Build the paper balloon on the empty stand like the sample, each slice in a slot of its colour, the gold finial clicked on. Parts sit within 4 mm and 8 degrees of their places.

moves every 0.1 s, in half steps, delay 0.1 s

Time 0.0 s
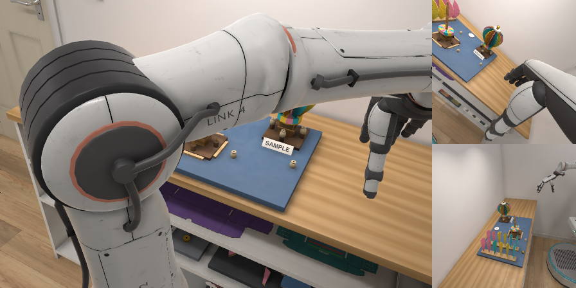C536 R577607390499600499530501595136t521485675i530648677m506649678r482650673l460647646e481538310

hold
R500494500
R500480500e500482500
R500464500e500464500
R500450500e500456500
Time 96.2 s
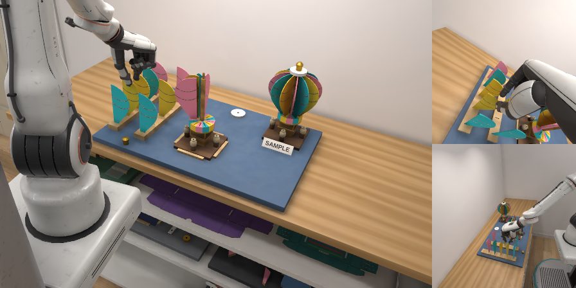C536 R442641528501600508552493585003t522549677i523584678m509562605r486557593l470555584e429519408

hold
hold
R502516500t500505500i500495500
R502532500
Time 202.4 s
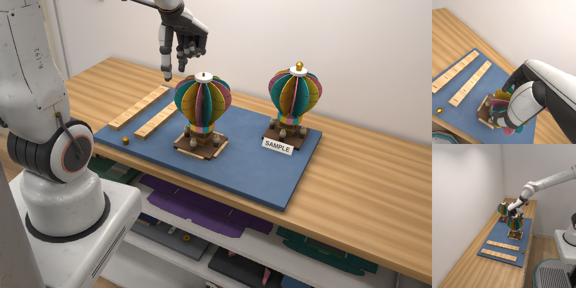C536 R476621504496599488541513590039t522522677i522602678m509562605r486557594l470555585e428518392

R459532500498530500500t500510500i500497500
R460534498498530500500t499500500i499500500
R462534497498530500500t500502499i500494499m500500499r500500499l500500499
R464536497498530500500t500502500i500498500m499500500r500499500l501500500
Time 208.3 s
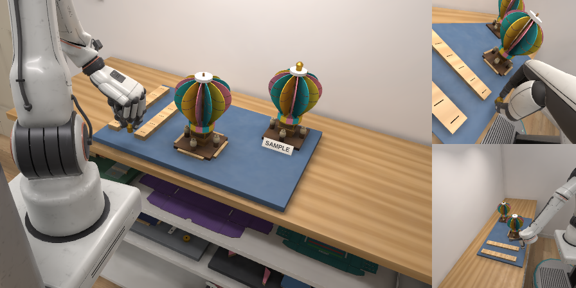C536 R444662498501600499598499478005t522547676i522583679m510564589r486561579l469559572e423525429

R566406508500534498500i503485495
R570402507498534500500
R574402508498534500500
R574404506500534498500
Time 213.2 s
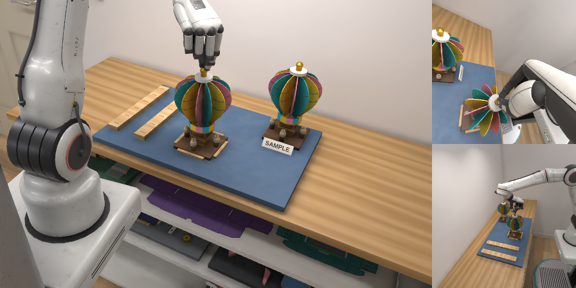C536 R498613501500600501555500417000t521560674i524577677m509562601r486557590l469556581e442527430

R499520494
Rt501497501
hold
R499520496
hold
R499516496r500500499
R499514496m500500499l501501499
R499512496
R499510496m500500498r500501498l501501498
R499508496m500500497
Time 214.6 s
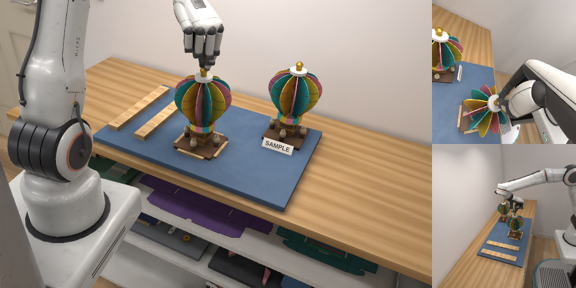C536 R498613501500600499555500417000t521558674i524577677m509562597r486558587l470557578e442527431

Rt500498501i500499500
Ri500499500
Rt500493502i499504501m500500502r500500502l501499502
R500510498t500485502i499513501m500499507r500499506l501497504
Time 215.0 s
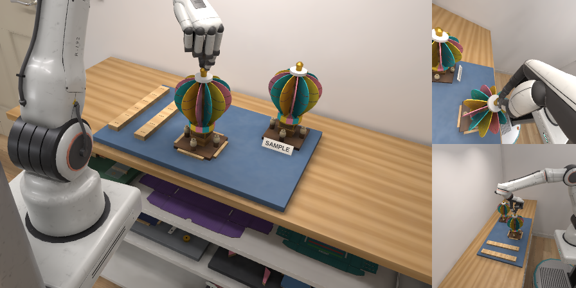C536 R498613501500600499555499416000t521558674i523577677m509563593r486559582l469558575e442527431

Rt500479502i498519501l501496505
Rt500477503m500500503l500499507
Rt500487501i499509500m500500503r500500503
Rt500496500m500500503r500500503l500501504
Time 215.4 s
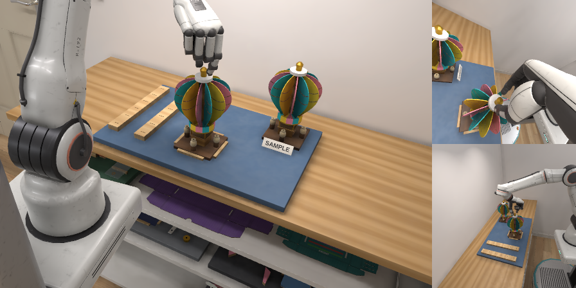C536 R498614501500600499555499416020t521537677i522595678m509562600r486558588l469555582e442527431

R499492496t500501500m500500503r500500503l501500502
R499484496t500501500m500500503r500500503
R496472493t500501500m500500503r500499502
R492466485r500499502
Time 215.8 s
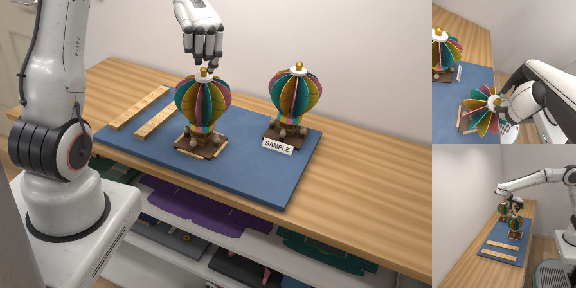C536 R498612501500600499555499416022t522536677i522597678m509562604r486558592l470555585e442527431

R482458470
R473452451
R463446435
R456442424
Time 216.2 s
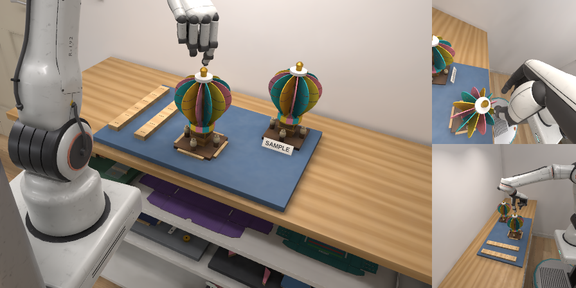C536 R493602493500600499555499417022t522536677i522597678m509562605r486557594l470555585e439524423

R456442423
R456446424
R462454433
R471466450
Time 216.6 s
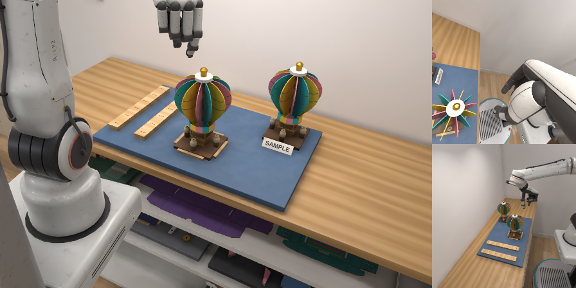C536 R483590477500600500555500417022t522536677i522597678m509562605r486557594l470555585e432519405

R481478468
R491488482
R496496493
hold
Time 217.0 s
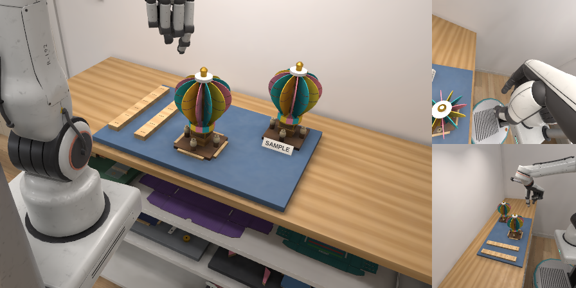C536 R480586471500600499555500417022t522536677i522597678m509562605r486557594l470555585e430518396

hold
hold
R501500498
hold
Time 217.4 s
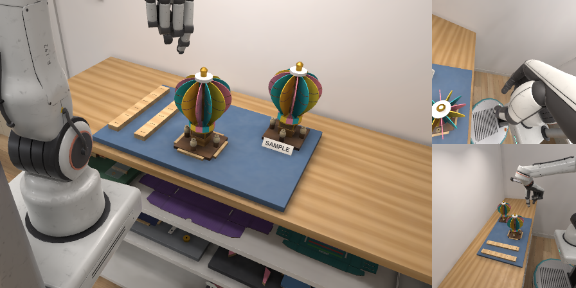C536 R480586471500600499555499416022t522536677i522597678m509562605r486557594l470555585e430518397

hold
hold
hold
hold
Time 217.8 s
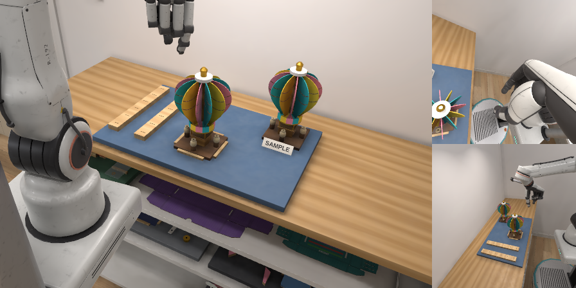C536 R480586471500600499555499416022t522536677i522597678m509562605r486557594l470555585e430518397

hold
hold
hold
hold
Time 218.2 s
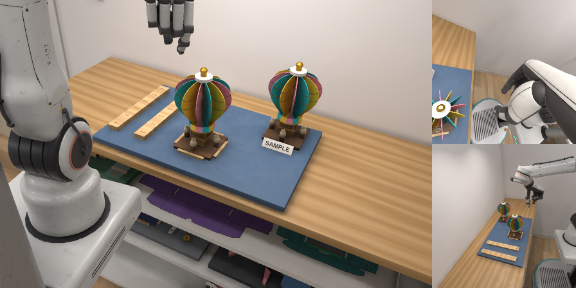C536 R480586471500600499555499416022t522536677i522597678m509562605r486557594l470555585e430518397

done
